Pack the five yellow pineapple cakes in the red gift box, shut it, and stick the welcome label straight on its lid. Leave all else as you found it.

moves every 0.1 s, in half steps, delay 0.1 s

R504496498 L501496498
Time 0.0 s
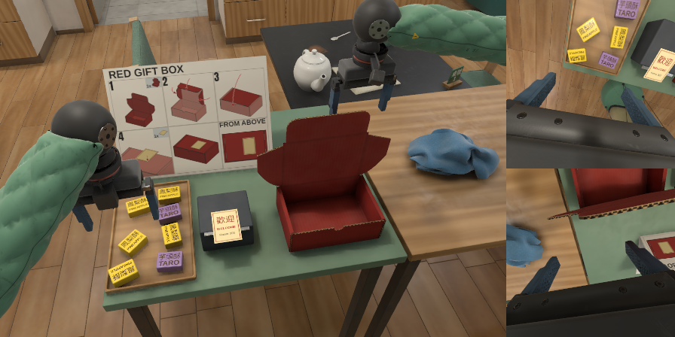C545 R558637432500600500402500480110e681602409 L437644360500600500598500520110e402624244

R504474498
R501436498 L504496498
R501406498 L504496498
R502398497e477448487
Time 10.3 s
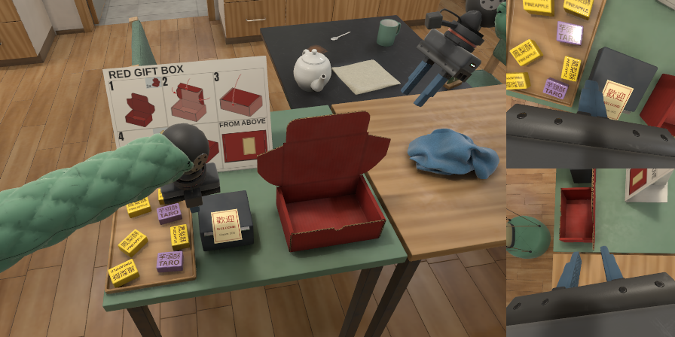C545 R581620420450586486463494593034e687609335 L465665384494598520596500527000e395586271

L476498493500502500540
L453500491500502500540
R499498497 L443510489500502500527
L447524489500502500500e480524487
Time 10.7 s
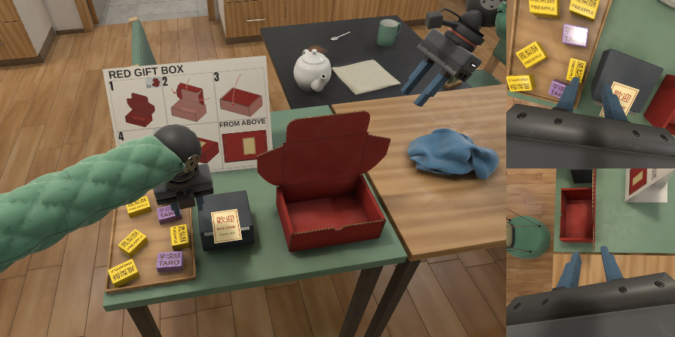C545 R581620420450586486463494593034e688609335 L459665383494598520597500526054e391588267

L467542492e489526502
L486550496500502500500e497526515
L499546497500504500500e503524521
L501532498
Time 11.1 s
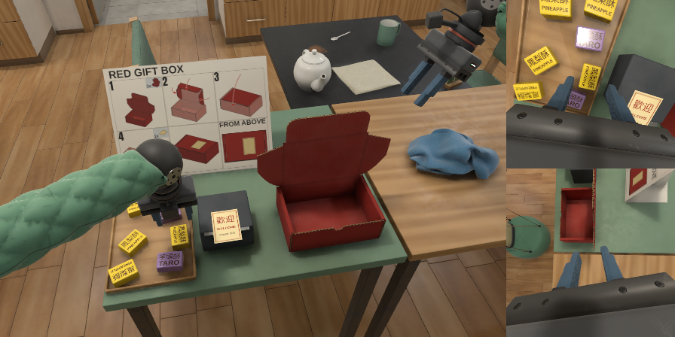C545 R581620420450586486463494593034e688608335 L453673382495598520597500525054e389591266

L501516498
hold
hold
hold
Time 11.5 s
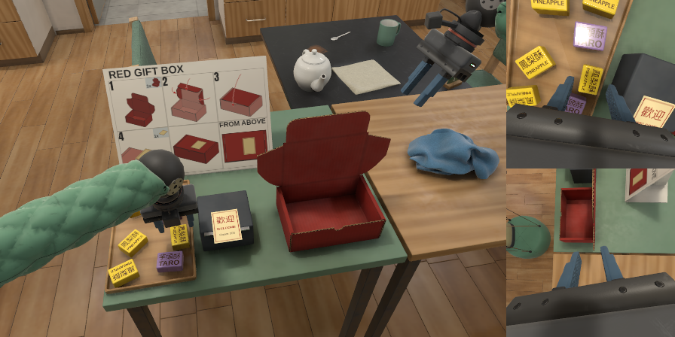C545 R581620420450586486463494593034e688609335 L453677382495598520597500524054e389593266

L500512500
L500530500
L500542500
L499542497e508520524
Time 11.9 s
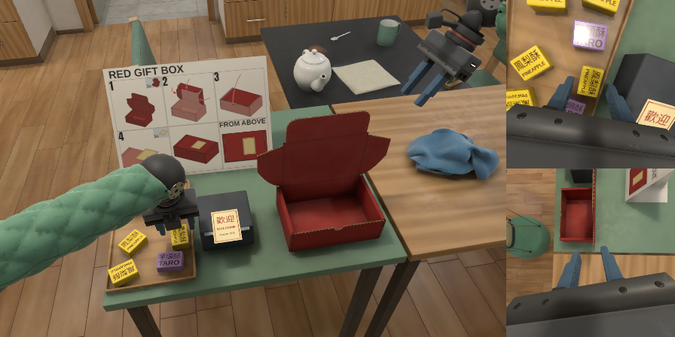C545 R581620420450586486463494593034e688609335 L453683382495598520597500524054e389596268

L499530497503498499500
L499516497
L499506497
hold
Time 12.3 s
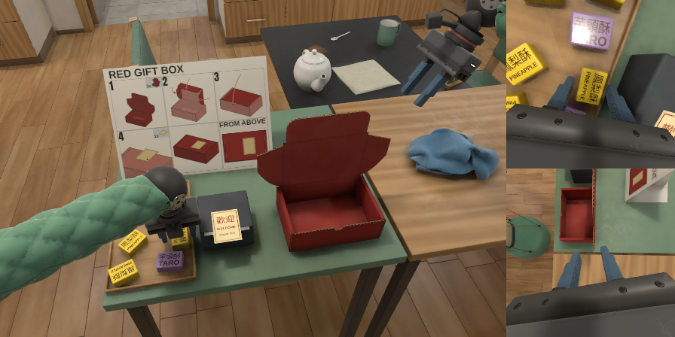C545 R581620420450586486463494593034e688609335 L453688382495598521597500524054e389597269

hold
L501498498500500500460
L499498497500500500460
L499496497500500500460
L499496497500500500460
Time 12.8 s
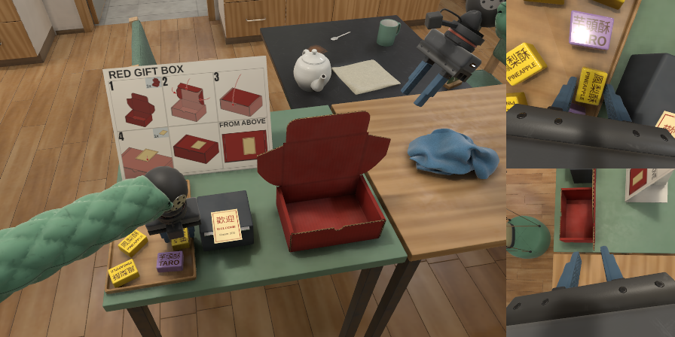C545 R581620420450586486463494593034e688609335 L453688382495598521597500524039e389597269

L501498498500500500490
L501498498500500500490
L499484497500500500490
L499460497
L501428498500502500500e509478501
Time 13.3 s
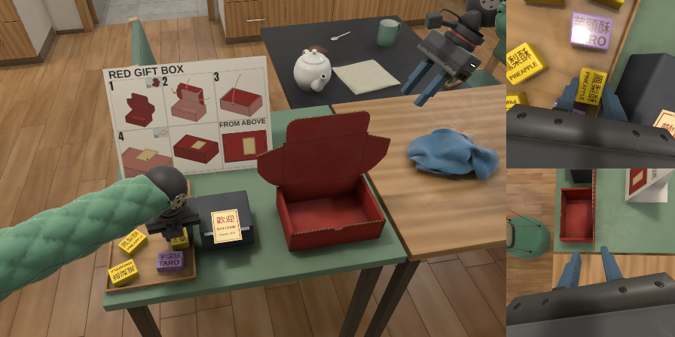C545 R581620420450586486463494593034e688609335 L453685382495598521597500524039e388596268

L503404499e511468498
L514400500500502500500e517466504
L532414499e523472515
L557440501499502502500e534472532
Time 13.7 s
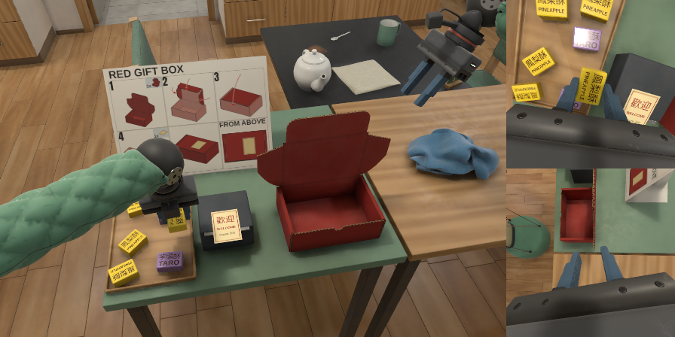C545 R581620420450586486463494593034e688609335 L456667382495598521597500523039e390589266

L583464505500502500500e544478550
L604484506e554482564
L609496505500502500500e559486567
L614498505e565488572
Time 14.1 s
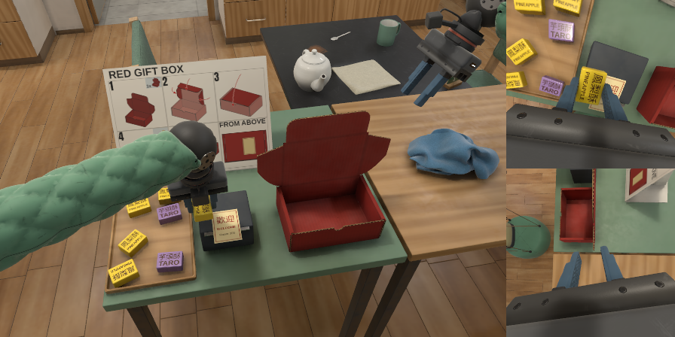C545 R581620420450586486463494593034e688609335 L472663383495598520598500522039e397584272

L613496507500502500500e566488570
L612498512501502498500e571492573
L609500517501504498500e574498573
L609502524e579504576
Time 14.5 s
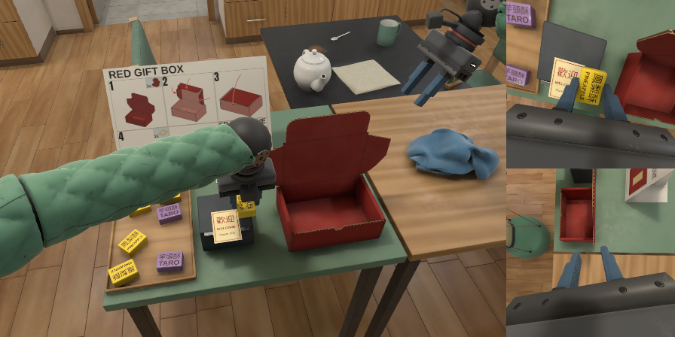C545 R581620420450586486463494593034e688609335 L498663386496598520598500520039e413579287

L608502528e585506575
L606504532500502500500e589510576
L604506535e589516573
L606504536501502498500e594518572
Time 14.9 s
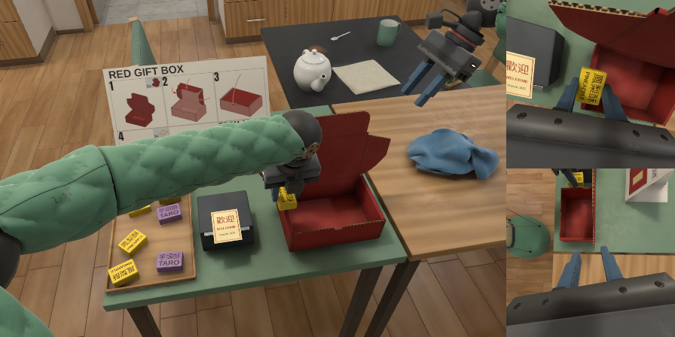C545 R581620420450586486463494593034e688609335 L520664393496598520598500519039e430579301

L606506536503502499500e596520568
L603506537503504499500e597524564
L603504537e599526560
L594504531e593528554
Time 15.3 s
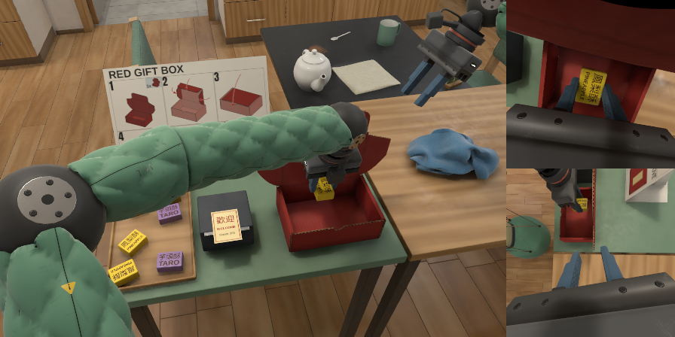C545 R581620420450586486463494593034e688608335 L542666402496598521599500517039e449581312

L573504524500502500500e573528541
L545500515e552524530
L518496505
hold
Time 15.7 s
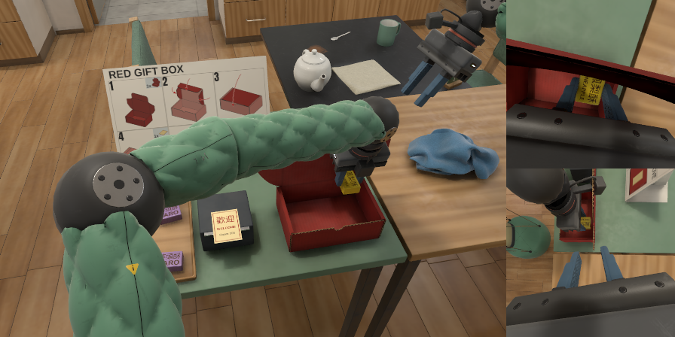C545 R581620420450586486463494593034e687608335 L553667405496598520599500516039e458582316

L498496496
hold
L500510500
L498532503
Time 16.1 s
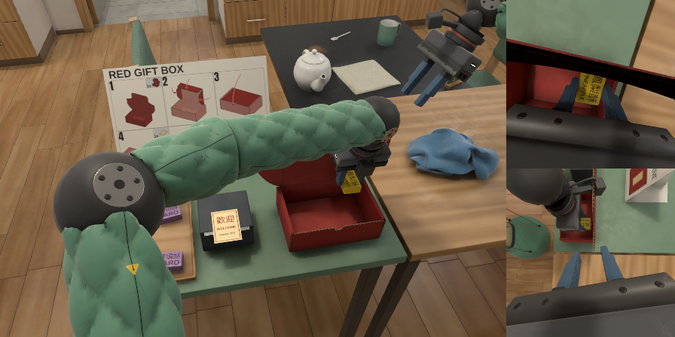C545 R581620420450586486463494593034e688608335 L553667405496598521599500516039e458582316

L497556505
L495574504501500498500e511552527
L496574502e513546523
L497564501
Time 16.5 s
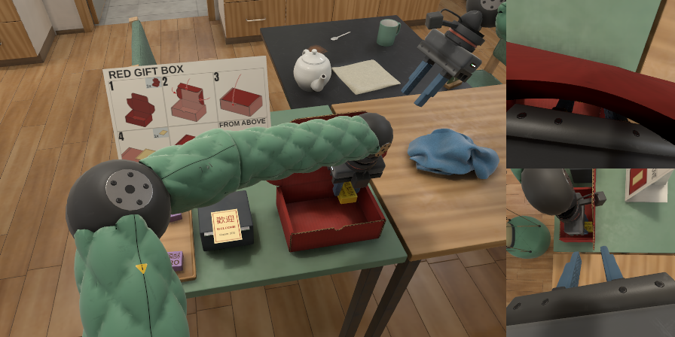C545 R581620420450586486463494593034e687608335 L553682407497598521599500516039e459589320

L499542497
L499522497
L499508497500500500510
L498500499500500500508
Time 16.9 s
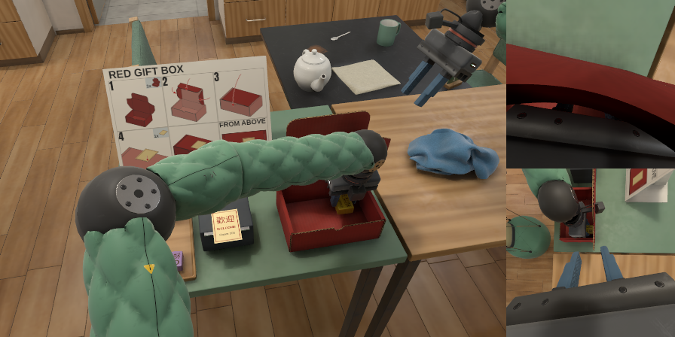C545 R581620420450586486463494593034e688608335 L553688407497598521599500516040e459593321

hold
hold
L499482497
L499460494
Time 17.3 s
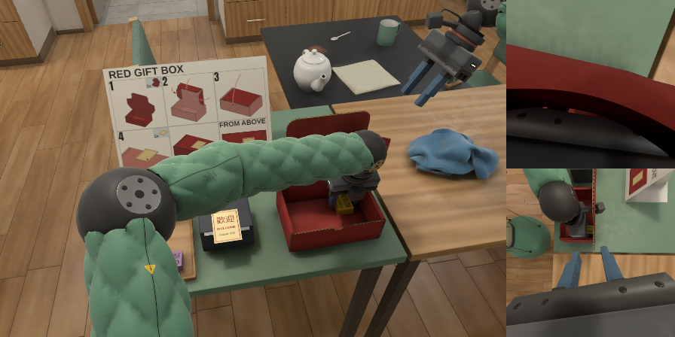C545 R581620420450586486463494593034e688608335 L553688407497598521599500516047e459593321

L499430494e506482494
L498406492e505470489
L482406491e491470485
L452434485e466486482
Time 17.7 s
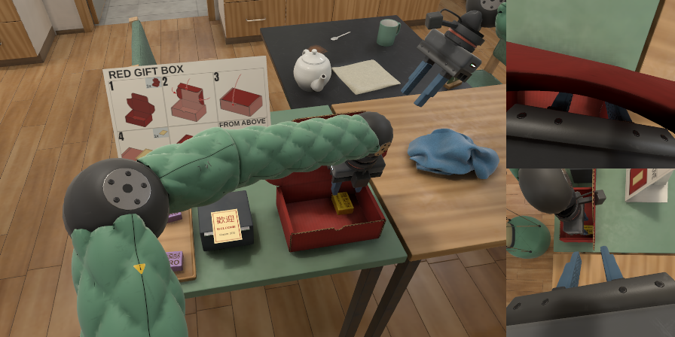C545 R581620420450586486463494593034e688608335 L552672406497598521599500516047e457584317

L420466483e443498477
L399484479e427508473
L393494477500502500524e423512471
L391496476e423514468
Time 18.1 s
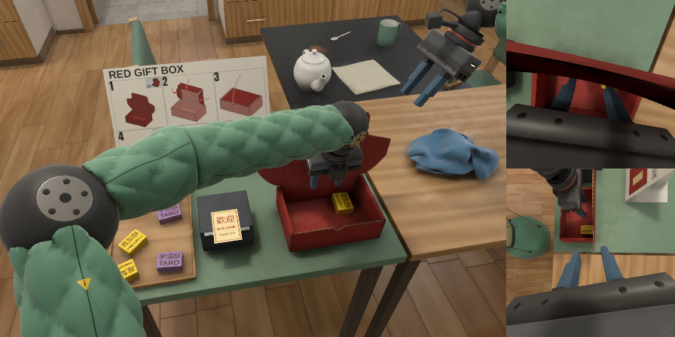C545 R581620420450586486463494593034e687608335 L536668403497598521599500516047e446582311

L391496476e425514465
L391498476e426516463
L392498479e430520464
L390498485e433522463
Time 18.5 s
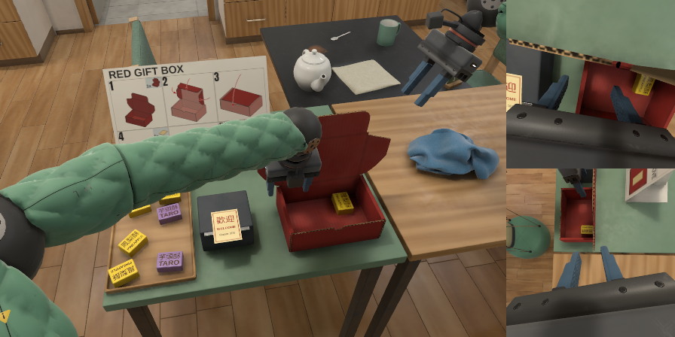C545 R581620420450586486463494593034e688608335 L511668398497598521599500515071e425583299

L389496494500502500500e441524466
L394498502e449524471
L391498512e456528476
L394496523e465530484
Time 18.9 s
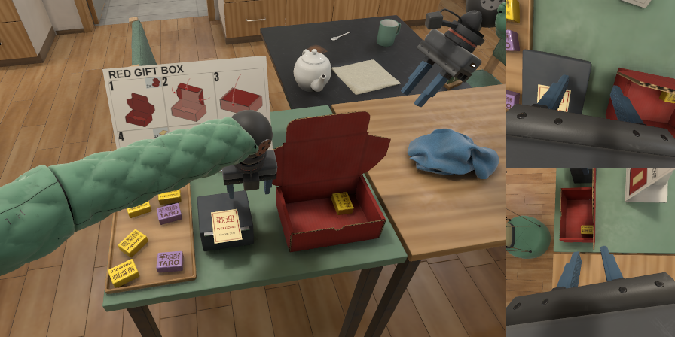C545 R581620420450586486463494593034e688608335 L489668398498598521599499514071e412586290

L395498532e472534491
L396502534500502500500e476536496
L396512534e480538501
L396520534e483540503
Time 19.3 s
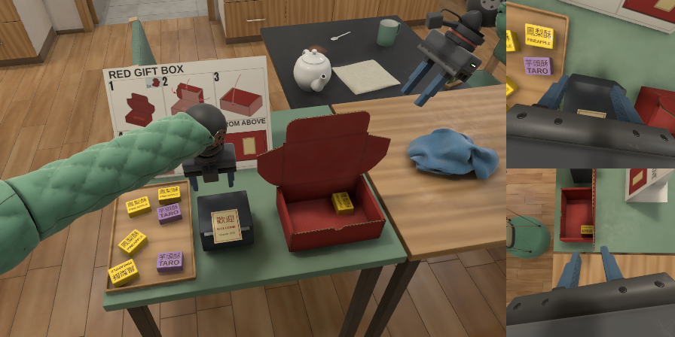C545 R581620420450586486463494593034e688609335 L468669406498598521599499513071e405591286

L399526534e487542508
L399532534e490548512
L408530530e493544514
L431524521502502501500e501534517
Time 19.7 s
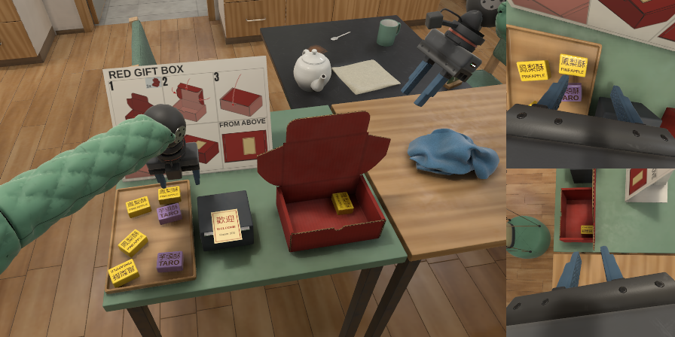C545 R581620420450586486463494593034e688609335 L448675413498598521599499513071e401598285

L458512513e505526518
L481504504
hold
hold
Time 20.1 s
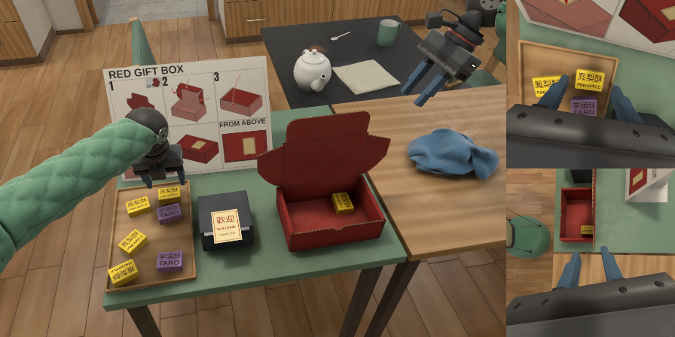C545 R581620420450586486463494593034e688609335 L442677415498598521599500512071e400600285

hold
L501514498
L501530498497500501500
L499542497
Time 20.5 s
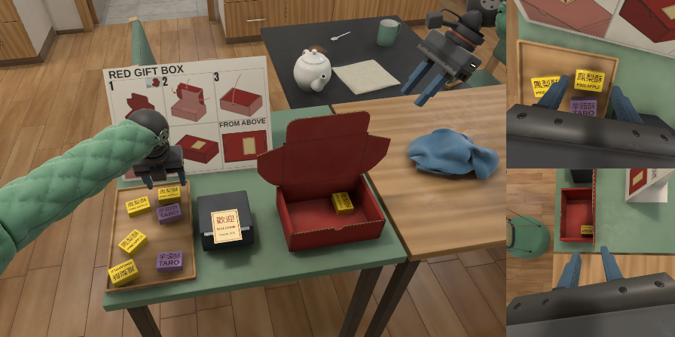C545 R581620420450586486463494593034e688609335 L442680415498598521599500512071e400601286

L498542499500500500500
L499532497e510520518
L499518497e511516519
hold
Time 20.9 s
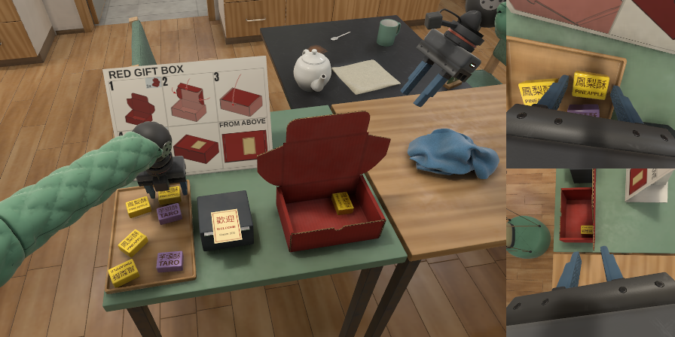C545 R581620420450586486463494593034e688609335 L442688415498598521599500512071e400604287

hold
hold
L499498497500500500460
L499498497500500500460
L499498497500500500460
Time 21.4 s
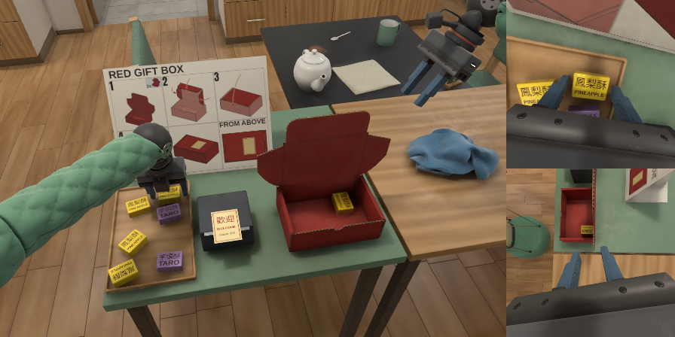C545 R581620420450586486463494593034e688609335 L442688415498598521599500512060e400604287

L501496498500500500490
L501482498500500500490
L499460497500500500490
L510434492500500500490
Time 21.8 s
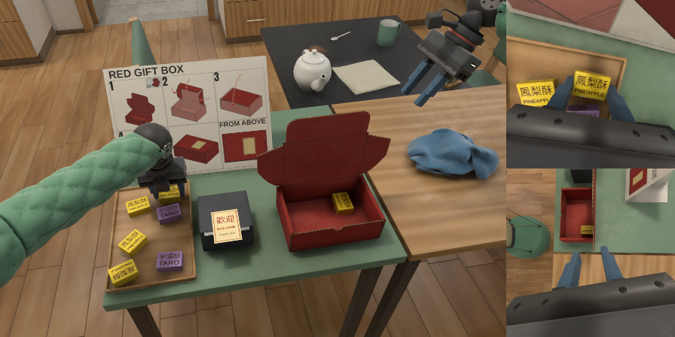C545 R581620420450586486463494593034e688609335 L442686415498598520599500512055e400603286

L530418484e515470503
R499496497 L553414475500498500500e521460504
L570420467e523460505
L581440460e522470510
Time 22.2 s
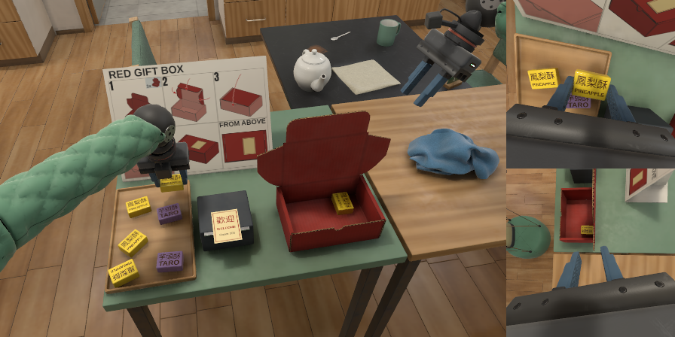C545 R581620420450586486463494593034e688609335 L448672412498598521599500512055e401596284

L591454457e523474513
L595472455500498500500e525480517
L596484453e527484520
L601492452e531486525
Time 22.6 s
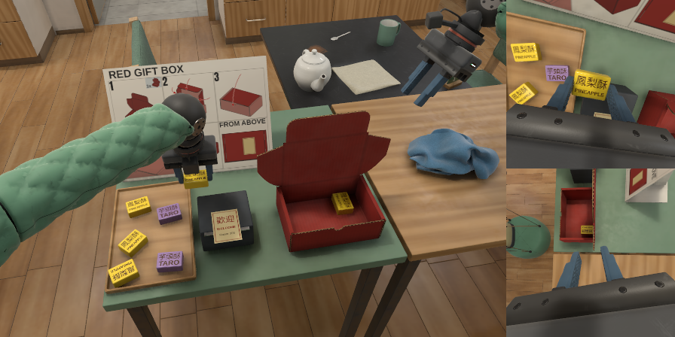C545 R581620420450586486463494593034e688608335 L466663404497598521599500513055e404589284

L603496456e538486530
L607500461e545488537
L606502469e551492543
L610500479e560492551
